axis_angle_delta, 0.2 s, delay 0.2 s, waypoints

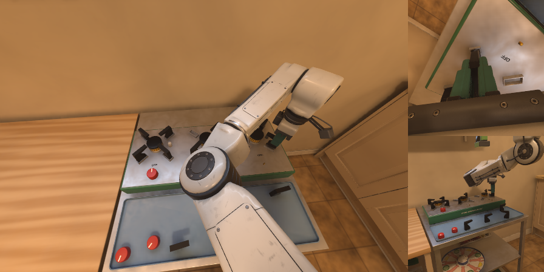R 844 -11 907, 0 -1 -100, -87 49 0, 14. Base. Head 10 54. Camera 514 208 1329, 58 10 -81, 17 -98 0

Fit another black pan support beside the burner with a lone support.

position: 0.0 0.2 -0.6; gripper: 0.0
base: 0.0 0.0 0.0
